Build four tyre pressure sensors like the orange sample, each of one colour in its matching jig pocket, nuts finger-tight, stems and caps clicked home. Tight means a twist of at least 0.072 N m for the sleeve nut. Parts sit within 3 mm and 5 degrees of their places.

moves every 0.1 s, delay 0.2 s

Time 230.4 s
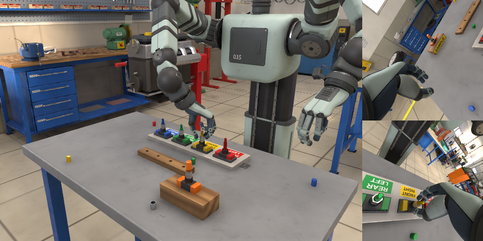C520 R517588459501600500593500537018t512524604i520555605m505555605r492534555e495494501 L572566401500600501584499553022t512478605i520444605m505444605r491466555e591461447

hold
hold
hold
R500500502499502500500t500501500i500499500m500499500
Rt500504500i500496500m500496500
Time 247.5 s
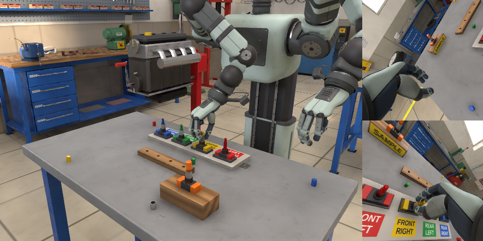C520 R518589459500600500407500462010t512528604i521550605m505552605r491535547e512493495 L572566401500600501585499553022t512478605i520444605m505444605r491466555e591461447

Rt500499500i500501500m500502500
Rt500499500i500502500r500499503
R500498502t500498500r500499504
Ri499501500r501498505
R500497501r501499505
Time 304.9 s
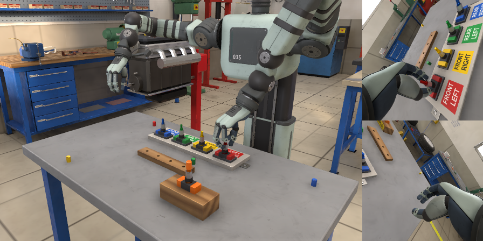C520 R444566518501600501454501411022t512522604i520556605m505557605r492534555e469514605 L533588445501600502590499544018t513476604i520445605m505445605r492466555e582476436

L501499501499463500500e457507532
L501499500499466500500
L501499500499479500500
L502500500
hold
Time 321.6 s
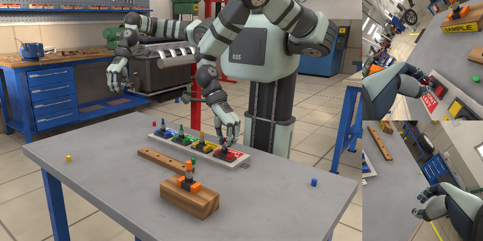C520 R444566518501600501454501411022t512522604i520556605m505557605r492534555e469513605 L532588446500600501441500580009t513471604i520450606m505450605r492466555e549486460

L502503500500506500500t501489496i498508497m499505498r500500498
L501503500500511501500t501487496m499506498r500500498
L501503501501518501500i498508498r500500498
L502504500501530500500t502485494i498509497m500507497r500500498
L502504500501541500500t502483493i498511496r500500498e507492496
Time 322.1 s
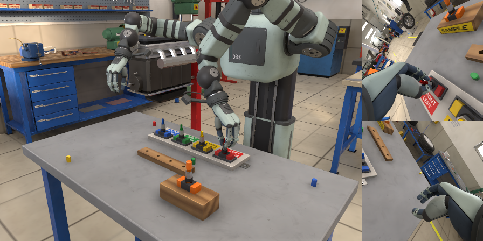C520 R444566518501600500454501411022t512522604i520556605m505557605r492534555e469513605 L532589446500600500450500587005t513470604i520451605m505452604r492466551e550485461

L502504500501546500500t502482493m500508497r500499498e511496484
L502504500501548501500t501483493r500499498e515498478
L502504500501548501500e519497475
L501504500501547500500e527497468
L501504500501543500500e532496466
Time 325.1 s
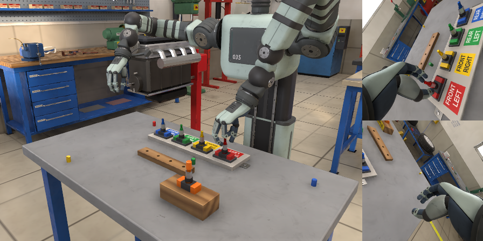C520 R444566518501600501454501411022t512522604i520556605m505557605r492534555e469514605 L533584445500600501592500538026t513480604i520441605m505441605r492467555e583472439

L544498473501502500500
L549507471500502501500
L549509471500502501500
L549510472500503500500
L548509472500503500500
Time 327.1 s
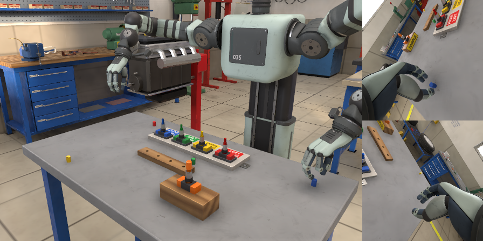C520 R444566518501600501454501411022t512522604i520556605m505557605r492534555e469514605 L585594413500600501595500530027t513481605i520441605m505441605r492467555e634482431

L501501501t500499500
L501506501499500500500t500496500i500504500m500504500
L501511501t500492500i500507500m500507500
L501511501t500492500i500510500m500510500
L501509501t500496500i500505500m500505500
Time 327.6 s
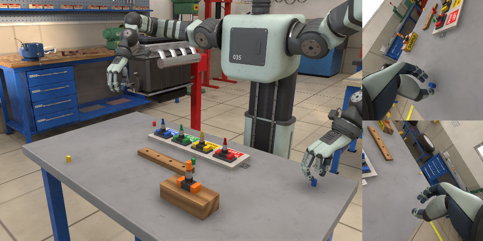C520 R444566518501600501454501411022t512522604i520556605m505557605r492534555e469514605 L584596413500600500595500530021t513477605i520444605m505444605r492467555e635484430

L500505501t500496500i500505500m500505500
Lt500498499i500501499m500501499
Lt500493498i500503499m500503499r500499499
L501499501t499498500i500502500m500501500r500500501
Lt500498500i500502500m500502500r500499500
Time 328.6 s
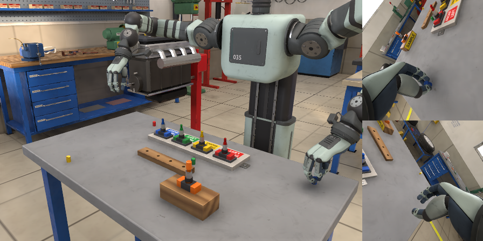C520 R444566518501600501454501411022t512522604i520556605m505557605r492534555e469514605 L585596413500600500595500530005t513470604i520451605m505452605r492466553e635486430

L479472518500504500500t501491497r500500498
L469479525500508500500r500500498
L461486530500509500500
L458491532500509500500t502491497r500500498
L458494533500509500500
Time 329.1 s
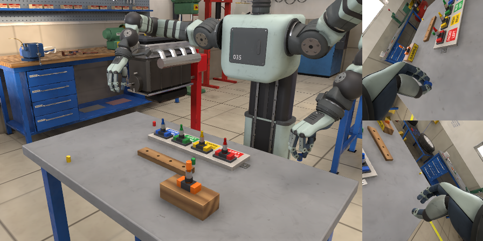C520 R444566518501600501454501411022t512522604i520556605m505557605r492534555e469514605 L572583423500600500598500521005t513469604i520452605m506452605r492466550e626473435

L458494533500509500500
L459494533500508501500r500499498
L458494532500508501500
L458494533500509500500
L458494533500509500500
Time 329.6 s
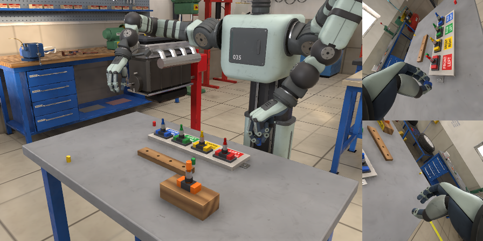C520 R444566518501600501454501411022t512522604i520556605m505557605r492534555e469514605 L550580440500600500600500506005t513469604i520452605m506453604r492465548e605469435

L458494533500509500500r500499499
L458493532500509501500
L458493532500509501500
L458494532500508500500
L458494533500508500500
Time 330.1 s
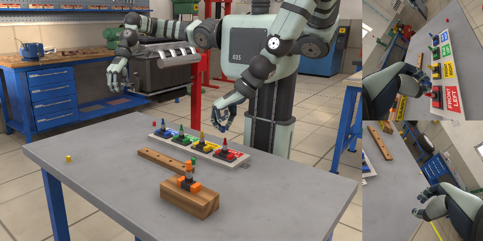C520 R444566518501600501454501411022t512522604i520556605m505557605r492534555e469514605 L529578455500600500600500491005t513469604i520452605m506453604r492464547e586467443

L458493533500509501500
L459493532500509501500
L459494532501509500500
L460494532500508500500
L460494532500508500500
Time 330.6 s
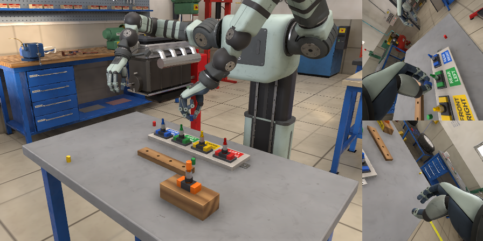C520 R444566518501600501454501411022t512522604i520556605m505557605r492534555e469514605 L505574473501600500597499474005t513469604i520452605m506453604r492464547e566468457

L460497532500509501500e475515515
L463501529500509501500e477521504
L477508518e483522497
L491513507500502500500e489519493
L499510502e494512494
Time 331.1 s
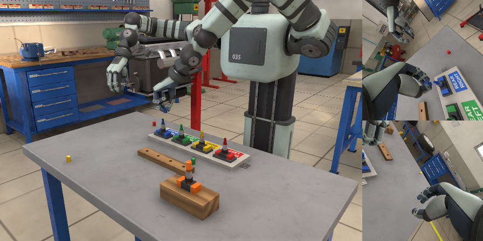C520 R444566518501600500454501411022t512522604i520556605m505557605r492534555e469513605 L486574488501600500592499462004t513469604i520452605m506453604r492464547e557473463

hold
hold
hold
hold
hold
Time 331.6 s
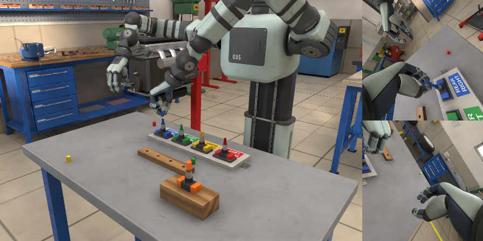C520 R444566518501600500454501411022t512522604i520556605m505557605r492534555e469513605 L485577488501600500592499461004t513469604i520452605m506453604r492464547e554478461

L502500499
L503500499
hold
hold
hold
L502501500502500503500
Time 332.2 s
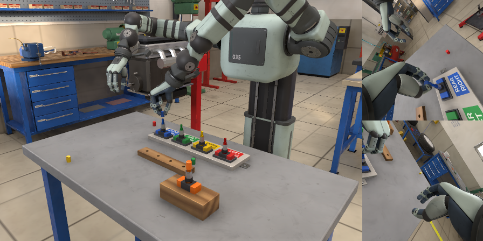C520 R444566518501600501454501411022t512522604i520556605m505557605r492534555e469513605 L485577488501600500592499461004t513469604i520452605m506453604r492464547e554478461

L503503500504500505500
L503504499504500504500
L502504499
L501504500
L501504501
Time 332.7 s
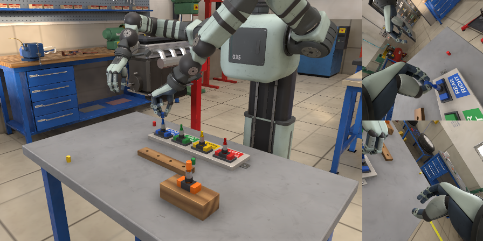C520 R444566518501600501454501411022t512522604i520556605m505557605r492534555e469513605 L485579488496600504592505461004t513469604i520452605m506453604r492464547e554480458

L502505501
L502505500
L502505500
L501503500
L501502500i498507498m499504499
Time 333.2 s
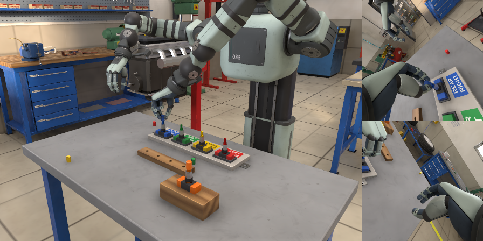C520 R444566518501600500454501411022t512522604i520556605m505557605r492534555e469513605 L485581488496600504592505461004t513469604i520452605m506453604r492464547e553482458

hold
hold
L502499500
Lt502489497i498508497m500505498
L502500500t502484494i498510495m500507496
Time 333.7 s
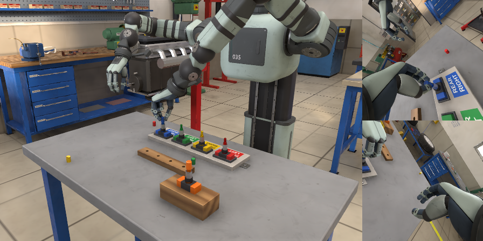C520 R444566518501600500454501411022t512522604i520556605m505557605r492534555e469513605 L485582488496600504592505461004t513470604i520452605m505453605r492464547e553483457

L502501500i498511495
L502502500t502482493m500507496
L502504500m500507497
L502506500
L502508500
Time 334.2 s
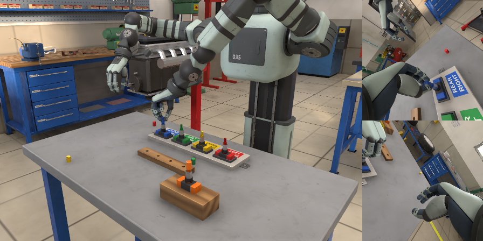C520 R444566518501600500454501411022t512522604i520556605m505557605r492534555e469513605 L485583488496600504592505461003t514470604i520452605m505454604r492464547e553483457

L503508500500500501500
hold
L504506499500500501500
hold
L503502499
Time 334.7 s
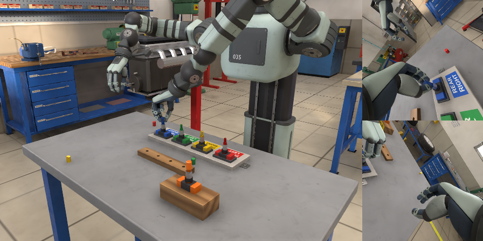C520 R444566518501600500454501411022t512522604i520556605m505557605r492534555e469513605 L485583488494600504592507461003t514469604i520452605m505454604r492464547e553484457

L502499500
L502497500
L502497500
hold
hold
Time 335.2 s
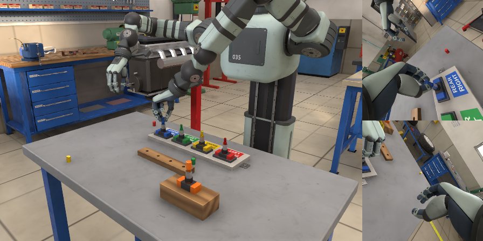C520 R444566518501600501454501411022t512522604i520556605m505557605r492534555e469513605 L486583488494600504592507461003t514469604i520452605m505454605r492464547e553483457

hold
L501497500
hold
L501497500
hold
hold
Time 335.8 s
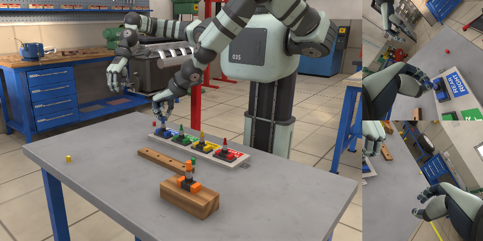C520 R444566518501600500454501411022t512522604i520556605m505557605r492534555e469513605 L486582488494600504592507461003t514469604i520452605m505454605r492464547e553482457

hold
L502502500t500491497i499506498m500504498
L502504500t499500500i500501500m500501500
Lt500501500i500499500m500499500
hold
Lt500500499i500499500m500498500
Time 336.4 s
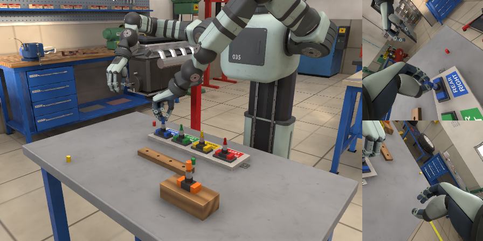C520 R444566518501600500454501411022t512522604i520556605m505557605r492534555e469513605 L486583488494600504592507461004t513470604i520452605m505454605r492464547e553483457

Lt500501500i500499500
Lt500505500i500495500m500494500
Lt500506500i500493500m500491500r500501504
Lt500504500r500501505
Lt499502500i500498500m500497500r500500506
R501499499t501498500i500502500m500502500 L501498500r500501505
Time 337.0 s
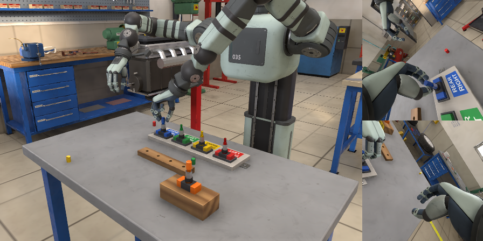C520 R444566518501600500454501411022t512522604i520556605m505557605r492534555e469513605 L486583488494600504592507461017t513476604i520445605m505446605r492465548e553483457

R499501494t501497500i500503500 L502492500r500501504
R496504486500501500500m500502500e493484487 L504484497500499500500
R491508473500503500500e487472472 L512478489500496499500
R487511461500504500500 L521477480500493499500
R485513454500505501500 L531483470501490500500
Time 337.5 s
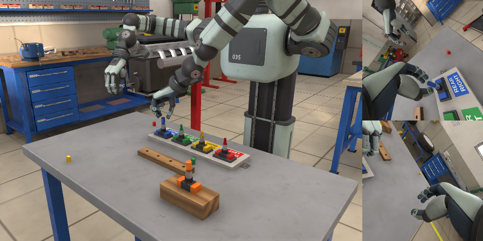C520 R441568512501600501452501412027t513519604i520559605m505559605r492534555e467507599 L487578486494600504593507463019t513477604i520445605m505445605r492466555e556478456

R484515452500505501500 L537490463501489500500
R484514452499505500500 L540494461500488499500
R484514452499505500500 L540494462500488498500
R483514454499505501500 L539494464500488498500
R483514454499505501500 L539494463500488499500
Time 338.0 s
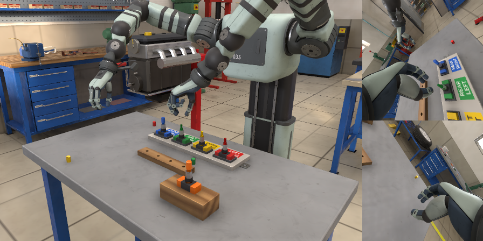C520 R434575490501600501446502416027t513519604i520559605m505559605r492534555e460496576 L503572470495600503598506480019t513477604i520445605m505445605r492466555e569471450

R484513453499505500500e500513444 L540494462500487499500
R484513452500506500500e504517444 L540494462500487499500
R483514453500506501500e507523444 L540494462500488499500
R483514454499505501500e512524444 L540494462500488499500
R484517457499505501500e517529445 L540495463500488498500
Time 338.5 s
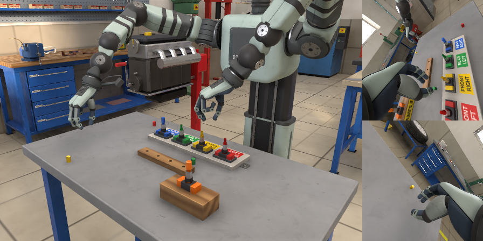C520 R424584463501600501438502422027t513519604i520559605m505559605r492534555e461502541 L525569448496600503600504504019t513477604i520445605m505445605r492466555e594465441

R486518462500505501500e521535448 L539494463499488498500
R492519476 L539494463499488499500
R497517491 L539494463500488499500e541503500
R499510500 L539494463500487499500e539504502
L538493464500487498500e533503505
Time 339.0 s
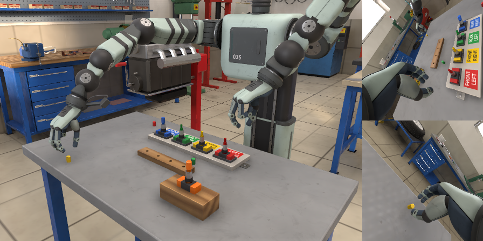C520 R418594447501600501433501426027t513519604i520559605m505559605r492534555e468516521 L545567428497600502597502526019t513477604i520445605m505445605r492466555e616465440

R500499502 L539494463499488498500
L538494463500488499500
L538495463500488499500
L535495465500489498500e505495507
L525500476499492499500e489492504
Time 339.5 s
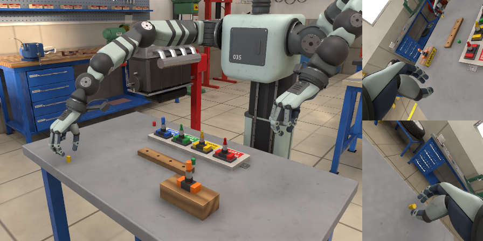C520 R418595447500600501433501426027t513519604i520559605m505559605r492534555e468516520 L563564411498600502589501545019t513477604i520445605m505445605r492466555e630466443

L514505487499495499500e484495499
L506506496e489499496
hold
hold
hold
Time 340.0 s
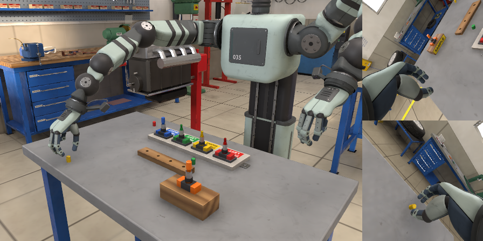C520 R418595447500600501433501426027t513519604i520559605m505559605r492534555e468517520 L572565401500600501584499554019t512477604i520445605m505445605r492466555e629464445

hold
hold
R500499502 L499499502
R500499503 L498499503
R500499503
hold
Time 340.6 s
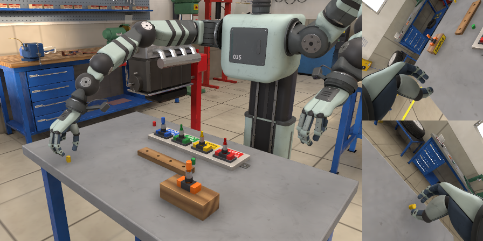C520 R418595447500600501433501426027t513519604i520559605m505559605r492534555e468516520 L572565401500600501584499554019t512477604i520445605m505445605r492466555e629464445

hold
hold
R501506501499500500500t500503500i500498500m500498500
R501512501499501500500t500507500i500495500m500494500
R501513502t500510500i500492500m500491500
